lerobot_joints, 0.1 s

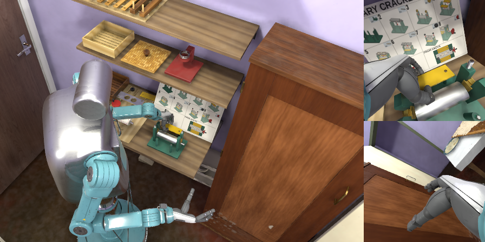R joints -26 3 24 132 40 -24 85, 395 -348 312, 87 48 14, 50 -81 -31, 96, tips 15 -12 123, 21 106 124, 4 106 125. L joints 0 15 -15 111 -6 -73 77, 439 220 94, 23 -37 -90, -68 -73 12, 25, tips 16 -20 107, 17 -73 108, 6 -46 63. Torso joints 487. Base. Camera 44 -839 1534, 26 58 -77, 95 -31 8
{"right_j1.pos": -26.3, "right_j2.pos": 3.5, "right_j3.pos": 24.2, "right_j4.pos": 132.3, "right_j5.pos": 40.3, "right_j6.pos": -23.9, "right_j7.pos": 84.9, "right_grip.pos": 100, "right_thumb_x.pos": 15.0, "right_thumb_y.pos": -12.0, "right_thumb_z.pos": 123.1, "right_index_x.pos": 21.2, "right_index_y.pos": 105.6, "right_index_z.pos": 124.3, "right_middle_x.pos": 4.0, "right_middle_y.pos": 106.3, "right_middle_z.pos": 125.3, "left_j1.pos": 0.1, "left_j2.pos": 15.0, "left_j3.pos": -15.3, "left_j4.pos": 110.6, "left_j5.pos": -6.0, "left_j6.pos": -73.0, "left_j7.pos": 77.0, "left_grip.pos": 26, "left_thumb_x.pos": 16.0, "left_thumb_y.pos": -19.8, "left_thumb_z.pos": 107.0, "left_index_x.pos": 16.9, "left_index_y.pos": -73.3, "left_index_z.pos": 108.4, "left_middle_x.pos": 6.2, "left_middle_y.pos": -45.6, "left_middle_z.pos": 62.6, "t1.pos": 486.6, "forward.pos": 0.0, "left.pos": 0.0, "turn_left.pos": 0.0}

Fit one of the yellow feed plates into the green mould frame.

{"right_j1.pos": -26.3, "right_j2.pos": 3.5, "right_j3.pos": 24.2, "right_j4.pos": 132.3, "right_j5.pos": 40.3, "right_j6.pos": -23.9, "right_j7.pos": 84.9, "right_grip.pos": 100, "right_thumb_x.pos": 15.0, "right_thumb_y.pos": -12.0, "right_thumb_z.pos": 123.1, "right_index_x.pos": 21.2, "right_index_y.pos": 105.6, "right_index_z.pos": 124.3, "right_middle_x.pos": 4.0, "right_middle_y.pos": 106.3, "right_middle_z.pos": 125.3, "left_j1.pos": -0.1, "left_j2.pos": 14.9, "left_j3.pos": -15.4, "left_j4.pos": 109.7, "left_j5.pos": -6.4, "left_j6.pos": -72.1, "left_j7.pos": 77.2, "left_grip.pos": 10, "left_thumb_x.pos": 16.1, "left_thumb_y.pos": -31.8, "left_thumb_z.pos": 102.9, "left_index_x.pos": 18.8, "left_index_y.pos": -60.2, "left_index_z.pos": 103.4, "left_middle_x.pos": 6.2, "left_middle_y.pos": -45.6, "left_middle_z.pos": 62.5, "t1.pos": 486.6, "forward.pos": 0.0, "left.pos": 0.0, "turn_left.pos": 0.0}
